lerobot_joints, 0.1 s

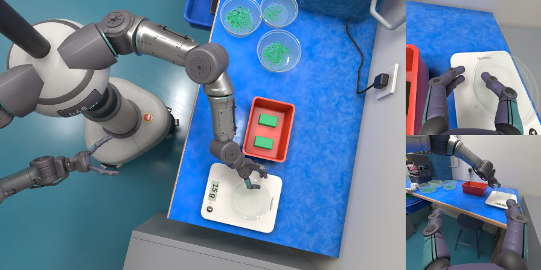R joints 130 29 21 143 -69 55 64, 260 -6 158, 33 94 -7, 94 -32 11, 83, tips 0 -50 96, 8 49 97, -8 49 97. L joints 111 36 39 77 54 39 15, 527 298 75, 72 28 -63, 49 -86 17, 22, tips 0 17 97, 8 -17 97, -8 -17 97. Torso joints 213. Camera 444 152 1056, -11 8 -99, 53 85 1
{"right_j1.pos": 130.3, "right_j2.pos": 29.5, "right_j3.pos": 20.7, "right_j4.pos": 143.3, "right_j5.pos": -69.5, "right_j6.pos": 55.1, "right_j7.pos": 63.7, "right_grip.pos": 100, "right_thumb_x.pos": 0.0, "right_thumb_y.pos": -49.8, "right_thumb_z.pos": 96.1, "right_index_x.pos": 7.6, "right_index_y.pos": 49.0, "right_index_z.pos": 96.9, "right_middle_x.pos": -7.6, "right_middle_y.pos": 49.0, "right_middle_z.pos": 96.9, "left_j1.pos": 110.7, "left_j2.pos": 36.2, "left_j3.pos": 39.2, "left_j4.pos": 77.2, "left_j5.pos": 54.2, "left_j6.pos": 38.8, "left_j7.pos": 15.1, "left_grip.pos": 27, "left_thumb_x.pos": 0.0, "left_thumb_y.pos": 16.7, "left_thumb_z.pos": 96.8, "left_index_x.pos": 7.6, "left_index_y.pos": -16.8, "left_index_z.pos": 97.1, "left_middle_x.pos": -7.6, "left_middle_y.pos": -16.7, "left_middle_z.pos": 97.4, "t1.pos": 212.8}

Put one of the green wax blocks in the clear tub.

{"right_j1.pos": 130.3, "right_j2.pos": 29.5, "right_j3.pos": 20.7, "right_j4.pos": 143.3, "right_j5.pos": -69.4, "right_j6.pos": 55.1, "right_j7.pos": 63.7, "right_grip.pos": 100, "right_thumb_x.pos": 0.0, "right_thumb_y.pos": -49.8, "right_thumb_z.pos": 96.1, "right_index_x.pos": 7.6, "right_index_y.pos": 49.0, "right_index_z.pos": 96.9, "right_middle_x.pos": -7.6, "right_middle_y.pos": 49.0, "right_middle_z.pos": 96.9, "left_j1.pos": 118.7, "left_j2.pos": 41.0, "left_j3.pos": 37.3, "left_j4.pos": 81.9, "left_j5.pos": 65.4, "left_j6.pos": 42.4, "left_j7.pos": 6.1, "left_grip.pos": 51, "left_thumb_x.pos": 0.0, "left_thumb_y.pos": 27.7, "left_thumb_z.pos": 96.3, "left_index_x.pos": 7.6, "left_index_y.pos": -27.8, "left_index_z.pos": 96.5, "left_middle_x.pos": -7.6, "left_middle_y.pos": -27.1, "left_middle_z.pos": 96.4, "t1.pos": 212.8}
